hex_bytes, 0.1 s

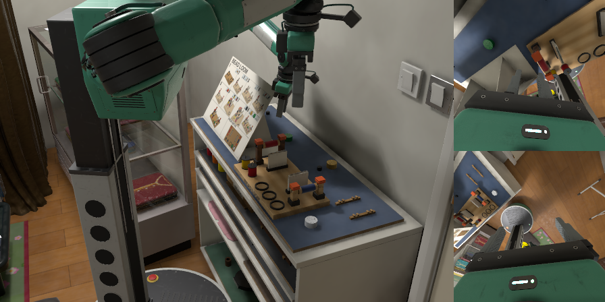R 132 353 876, 0 100 0, -14 0 -99, 110. L 175 698 1527, -12 99 6, -38 1 -93, 34. Base. Camera 911, -1 49 87, 100 2 0

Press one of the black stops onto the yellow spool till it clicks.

8027FC8008008008000007F26CF7FF80182A7FFB09800800800
